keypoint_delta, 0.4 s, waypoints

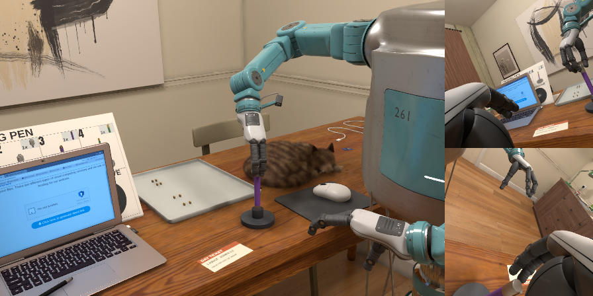R 71 384 1013, 0 100 1, 1 1 -100, 33, tips 15 23 124, 24 71 126, 7 71 125. L 202 422 693, -39 74 54, 78 58 -23, 96, tips 15 12 123, 21 -106 124, 4 -106 125. Base. Camera 535, -1 31 95, 100 4 0

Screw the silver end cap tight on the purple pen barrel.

R499500499463500477538500522t500500500i500501500m500500500 L500500500 B500500500
